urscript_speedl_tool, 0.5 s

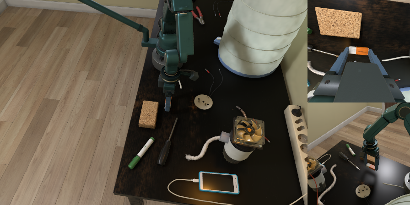R 54 732 532, 0 100 -1, 13 1 99, 61. Camera 1519, -1 81 58, 100 1 0

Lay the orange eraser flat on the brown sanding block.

speedl(in_tool([0.051, -0.037, -0.034, -0.01, -0.01, -1.31]), a=5)
rq_move(93)
